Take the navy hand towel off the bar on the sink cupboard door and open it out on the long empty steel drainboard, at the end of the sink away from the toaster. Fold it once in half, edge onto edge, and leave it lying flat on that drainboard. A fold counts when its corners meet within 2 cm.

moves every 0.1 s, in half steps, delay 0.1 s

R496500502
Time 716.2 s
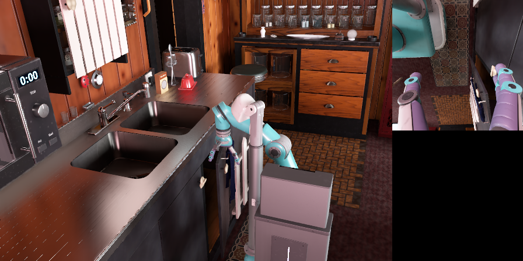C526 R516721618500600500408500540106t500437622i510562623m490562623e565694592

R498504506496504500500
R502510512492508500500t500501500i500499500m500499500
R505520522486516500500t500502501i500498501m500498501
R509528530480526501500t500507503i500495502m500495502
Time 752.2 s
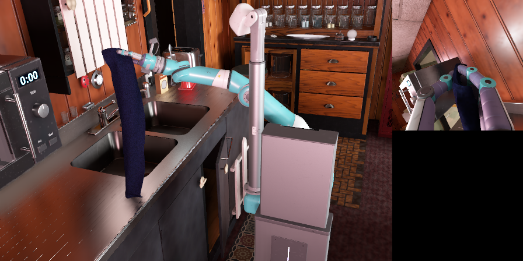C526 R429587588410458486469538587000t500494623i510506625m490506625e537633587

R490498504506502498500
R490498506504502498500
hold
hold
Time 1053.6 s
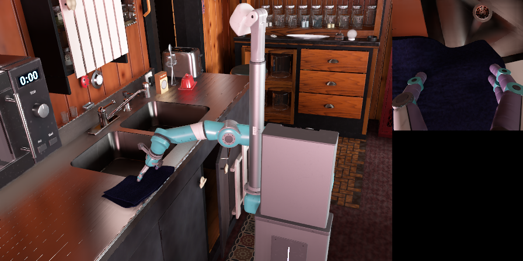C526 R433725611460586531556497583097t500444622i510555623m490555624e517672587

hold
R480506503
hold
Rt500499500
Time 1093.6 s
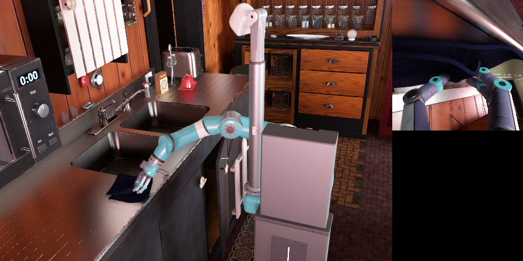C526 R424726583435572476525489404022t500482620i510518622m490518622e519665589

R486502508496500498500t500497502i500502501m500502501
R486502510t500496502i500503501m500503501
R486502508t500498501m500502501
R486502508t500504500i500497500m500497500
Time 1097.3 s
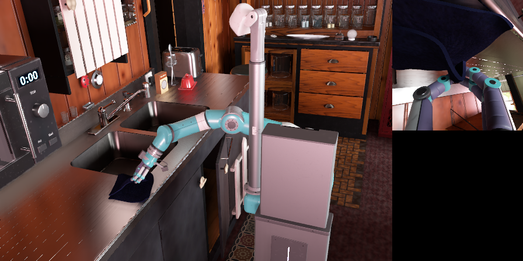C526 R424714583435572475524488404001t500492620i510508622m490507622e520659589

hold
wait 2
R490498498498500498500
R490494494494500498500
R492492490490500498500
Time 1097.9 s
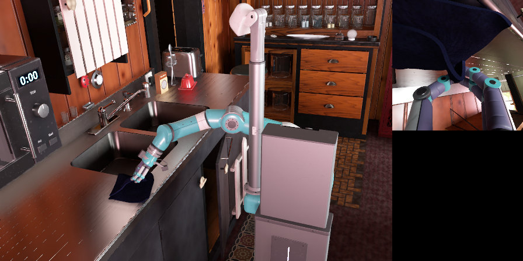C526 R424713582436572474524487404001t500492620i510508622m490507622e521659589

R492494488488500498500
R492504488488498496500
R492514490488498496500
R490522492486500498500
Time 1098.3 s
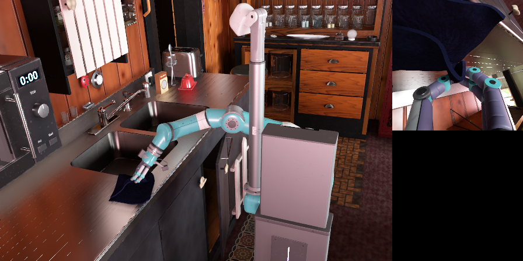C526 R425713579437571469524479405001t500492620i510508622m490507622e520660589

R490526492486500498500
R490528494488500498500
R490528496490500498500
R490528496490500496500
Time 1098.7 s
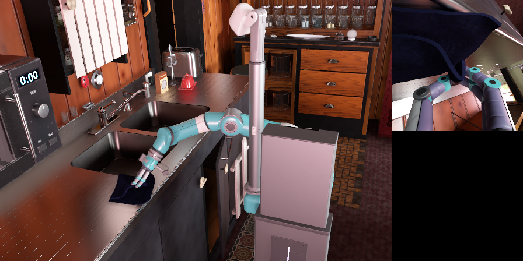C526 R425718577438569463523471407001t500492620i510508622m490508622e519664590

R490526496490498498500
R488522498492498498500
R488516500494500498500
R488510500
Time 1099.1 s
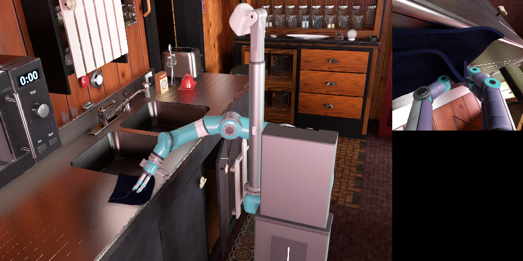C526 R426723576440568458523465409001t500492620i510508622m490508622e518667591

R488504502498500500500
R488502502
hold
hold
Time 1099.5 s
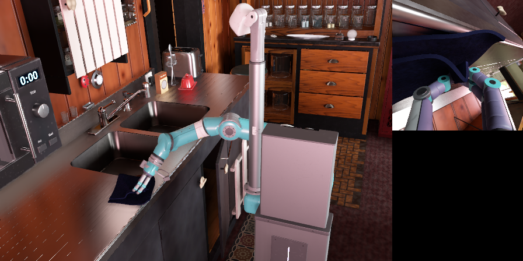C526 R426723576440568458523464410001t500492620i510508622m490508622e518668591

R488506502
R488510504502500500500
R486512506504500500500
R486512508
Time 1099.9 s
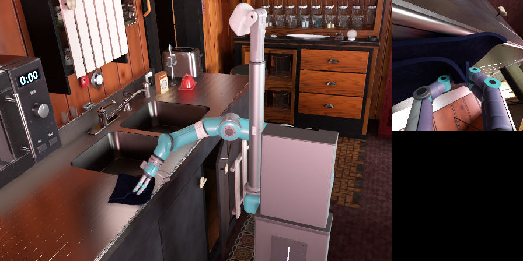C526 R426725577440568459522465409001t500492620i510508622m490508622e518668591

R484510516502500502500
R481508524502500502500
R481504526502500500500
R479504525502500500500
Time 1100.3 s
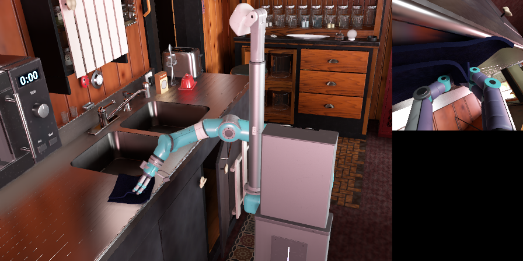C526 R425726580439568460523467408001t500493620i510508622m490508622e518671592

R479504527502500500500
R479504527
R477504527502500500500t500509496
R477504527
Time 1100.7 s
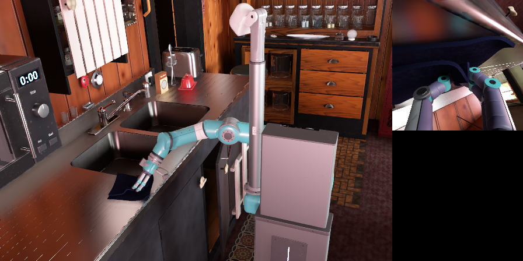C526 R423726585439569461523468408001t500493620i510508622m490508622e518675594

R477502523502500502500
R477504519i500492497
R478504513
hold
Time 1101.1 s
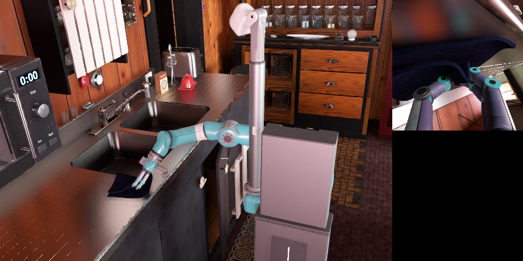C526 R423726588438569462523470408001t500493620i510508622m490508622e518679596

hold
hold
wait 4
R482498504502500502500
R482490506506500504500
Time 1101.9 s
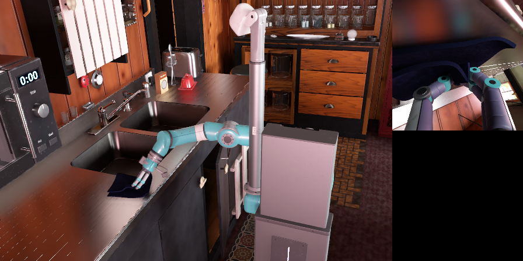C526 R423726589438569462523470407001t500493620i510508622m490508622e518677596

R486482506510500506500
R488476506512500508500t500510496
R492472508510500508500
R492472508510500506500
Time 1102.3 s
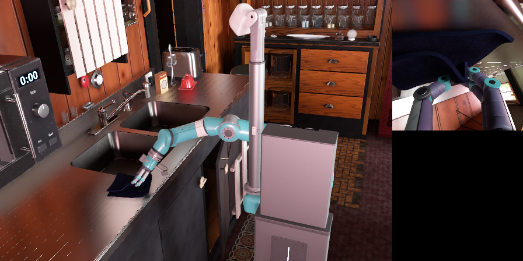C526 R423721589434568467524478405001t500493621i510508623m490508622e519668595

R492470510508500506500i500491496m500491496
R492470510508500504500t500510495
R494470510506500504500
R494470506504500504500
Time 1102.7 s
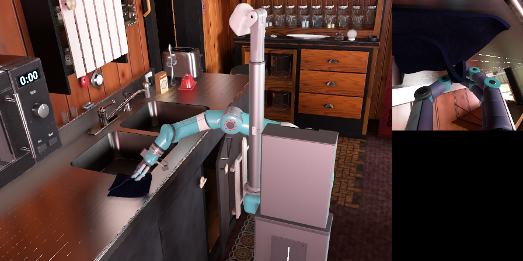C526 R423715591431567472524484404001t500493621i510508623m490508622e521661594

R492472504
R492474502502500500500
R492476502
R492478500
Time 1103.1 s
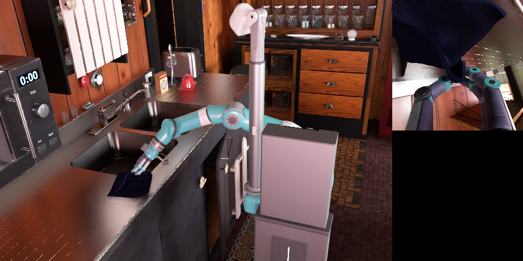C526 R424709591430566473524486404001t500493621i510508623m490508622e523656594

R490480500
R490486500
hold
hold
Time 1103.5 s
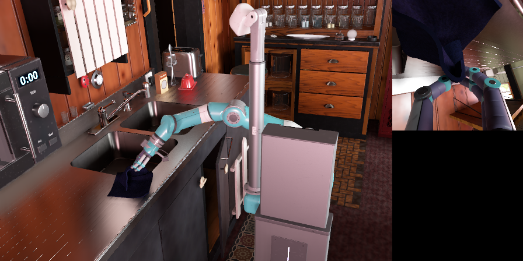C526 R425705591430566473524487404001t500493621i510508623m490508622e523655593

hold
hold
hold
R488496504498502502500
R486490504
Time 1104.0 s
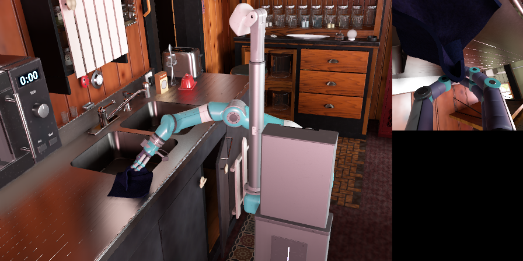C526 R424705591429566473524486404001t500493621i510508623m490508622e523655593

R482486504498504504500
R478486503498508506500
R474490505498510508500
R470494507496510508500
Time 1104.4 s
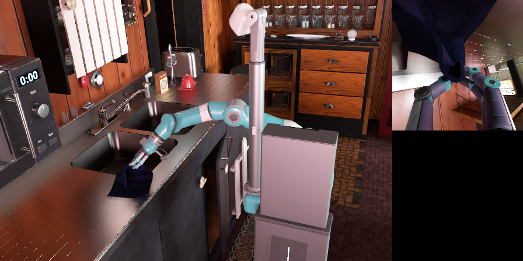C526 R422702592426562476519486403001t500493621i510508623m490508622e523654593

R466498507494512510500
R464500505494512510500
R462500505496512510500
R462498505496512510500
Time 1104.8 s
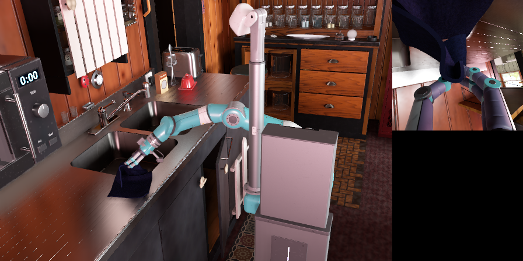C526 R417701593420556480512483402001t500493621i510508623m490508622e522657592

R462500505494512510500
R462500505494512508500
R466500505496510506500
R470500503498506506500
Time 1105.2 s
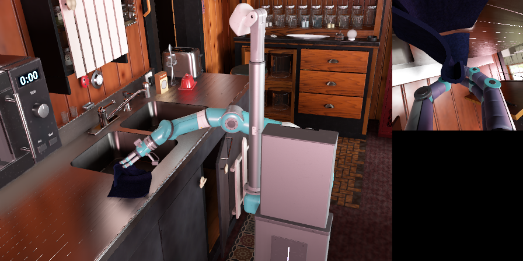C526 R413702593415551485505480402001t500493621i510508622m490508622e520661591

hold
hold
hold
hold
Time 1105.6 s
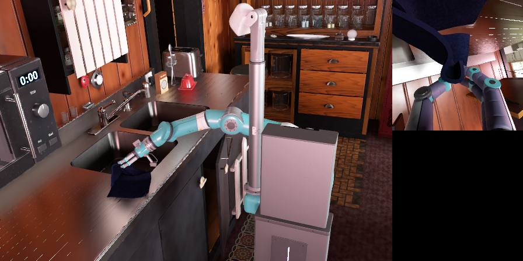C526 R412702593414549486504480402001t500493621i510508622m490508622e520662591

R482498504498500500500
hold
R484500502
hold
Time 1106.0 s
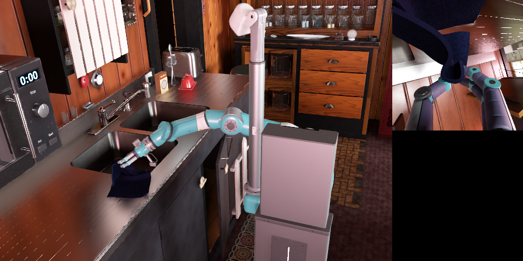C526 R412701594414549486504479402001t500493621i510508622m490508622e520662591

hold
hold
hold
hold
hold
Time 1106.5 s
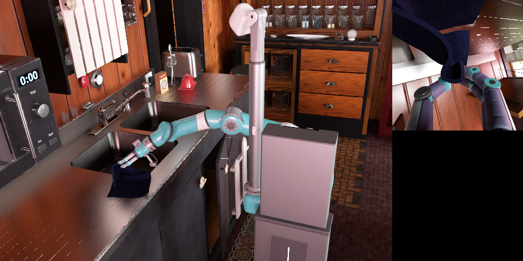C526 R412702593414549486504479402001t500493621i510508622m490508622e520662591

hold
hold
hold
hold
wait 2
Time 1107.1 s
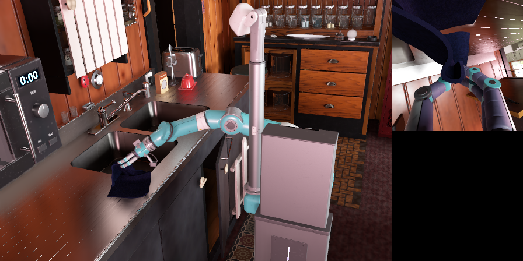C526 R412702593414549486504479402001t500493621i510508622m490508622e520662591

hold
R486502500500498496500
R490506496500494494500
R492512490500490492500
R496516488500488490500
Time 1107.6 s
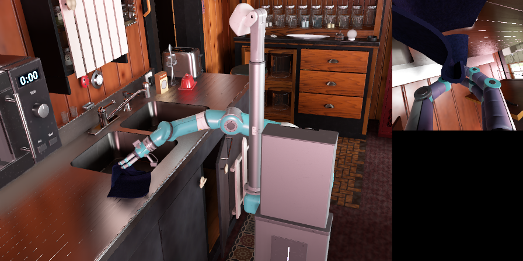C526 R413703592416552483507479402001t500493621i510508622m490508622e520662591

R502516486502486488500
R508512488502486488500
R512512488500488488500
R514512490500488488500
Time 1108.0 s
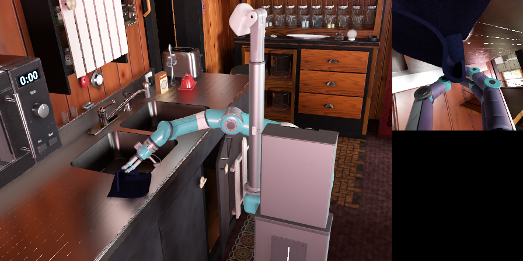C526 R417706589423559476514479403001t500493621i510508623m490508622e520661592

R512512490502488488500
R512512490502490488500
R510510490500492490500
R506508494500494492500
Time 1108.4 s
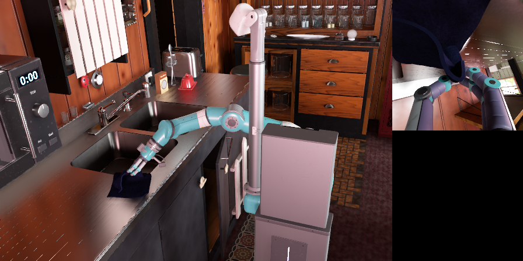C526 R422708586429565472519479404001t500493621i510508623m490508622e521658592

R498504498500496496500
hold
hold
hold
R492506500500498498500
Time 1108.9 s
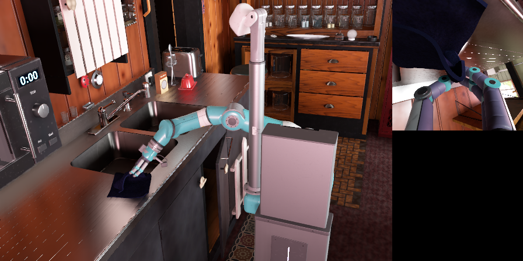C526 R423709586431566471520479404001t500493621i510508623m490508622e522658592

R494510498
R496514494498496496500
R500516492498496494500
R502518492498496494500
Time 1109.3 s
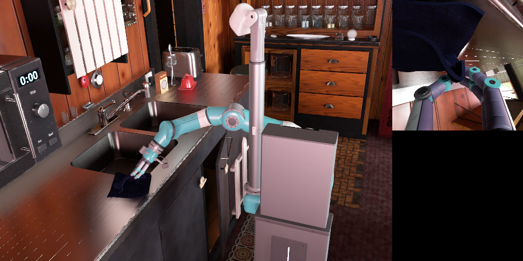C526 R425711584434568469522478405001t500493621i510508623m490508622e521658591

R502518492496496494500
R500520492496496496500
R496522492496496496500
R494522492496498498500
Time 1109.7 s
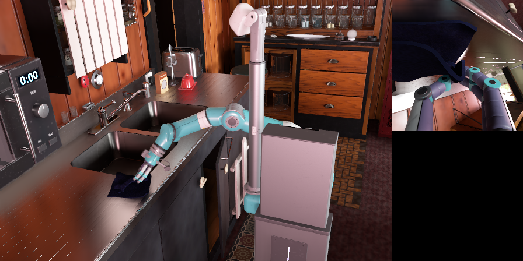C526 R427715582437569466523475406001t500493621i510508623m490508622e521659591

R494520494496500498500
R492516496496500500500
R492512498
hold
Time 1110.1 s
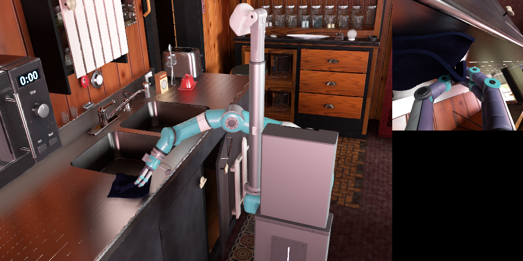C526 R428719581437569464523473407001t500493621i510508623m490508622e521659591

hold
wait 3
R488506500496500498500
R486510498492500498500
R484514498486500498500
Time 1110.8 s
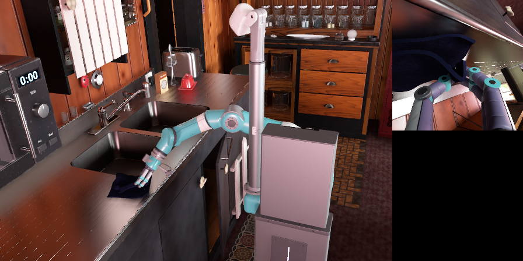C526 R428719580437569463523471407001t500493621i510508623m490508622e520661591

R484516500482500496500
R484518500480500495500
R482518500482500498500
R484516500484500500500
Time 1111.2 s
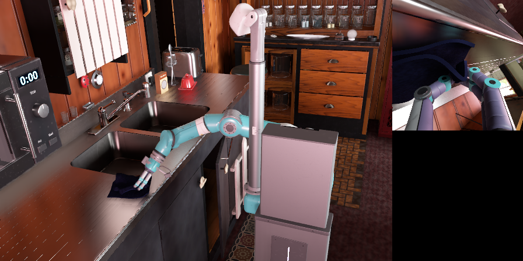C526 R427722580439565455522459411001t500493621i510508623m490508622e519668594

R486512502488500500500
hold
hold
R488502502498500500500
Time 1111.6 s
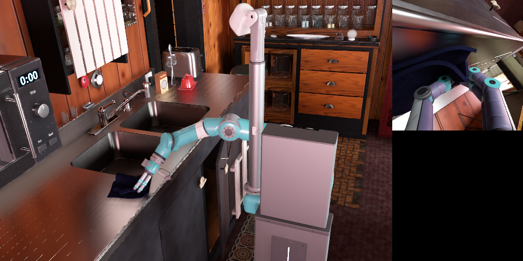C526 R426724579439562451521454414000t500493620i510508623m490508622e518670595

hold
hold
hold
R486506502502498500500
R486510500504500500500
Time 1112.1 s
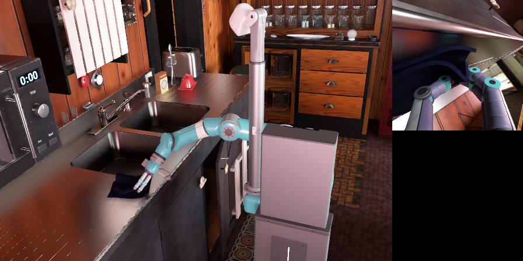C526 R426724579439562451521453414000t500493620i510508623m490508622e518671595

R486514500
R488512502
hold
hold
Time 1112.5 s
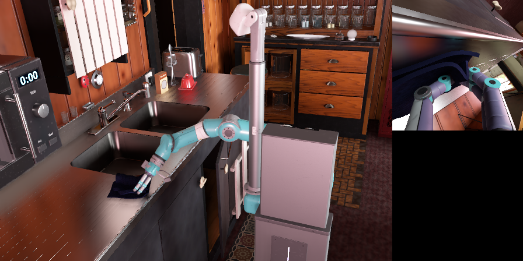C526 R426726579439563452521455413000t500493620i510508623m490508622e518671594

R488502500t500506498i500494498m500494498
R490500498t500498501i500501500m500501500
R490498496t500491502i500506501m500507501
R490498496t500492501m500506500
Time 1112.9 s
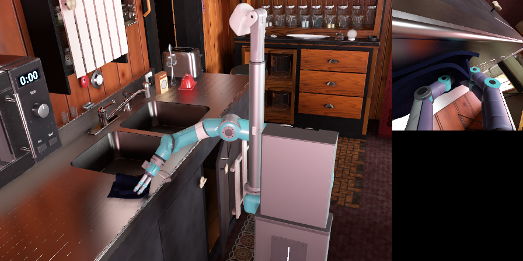C526 R426725578439563452521455413005t500491621i510510623m490510623e518670594

R490500498t500488501i500509500m500510500
R490500498500498500500t500492501i500504500m500504500
R488500498t500487500i500507499m500507500
R488500496i500504500m500503500
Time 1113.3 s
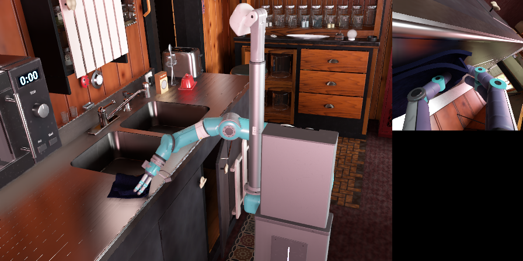C526 R427724577439563452522455413022t500481622i510517623m490518623e519668593

R490502496t500487500i500507500m500506500
R490502498t500488500m500505500
R490502498t500488500i500506500m500506500
R490502496t500488500i500506500m500506500
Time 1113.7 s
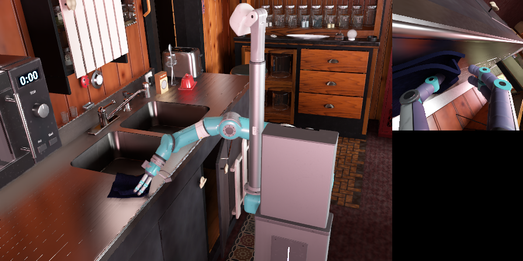C526 R427724576439563452522455413038t500472621i510524623m490524623e519667592

R490502496t500488500i500506500m500506500
R490502498t500490501i500504500m500504500
hold
Rt500495501
